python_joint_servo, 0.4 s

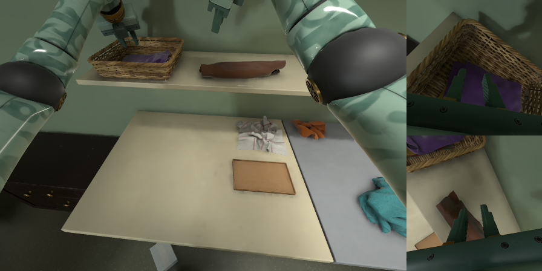R joints 105 -13 -35 38 73 -114 -5, 663 22 1307, 56 18 -81, 82 -25 51, 24. L joints 94 21 -41 45 66 -102 -115, 739 331 1231, 62 15 -77, 37 -92 12, 31. Torso joints 367. Base. Head 6 46. Camera 136 8 1405, 69 7 -72, 10 -99 0
right.servo_j([1.827, -0.222, -0.617, 0.657, 1.278, -1.988, -0.091])
right.gripper.move(0.024)
left.servo_j([1.640, 0.360, -0.709, 0.790, 1.151, -1.786, -2.013])
left.gripper.move(0.031)
torso.move(0.367)
base.move(0.000, 0.000, 0.000)
head.move(0.101, 0.800)

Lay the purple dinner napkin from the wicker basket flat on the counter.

right.servo_j([1.828, -0.222, -0.616, 0.656, 1.278, -1.987, -0.091])
left.servo_j([1.645, 0.346, -0.751, 0.731, 1.105, -1.675, -2.222])
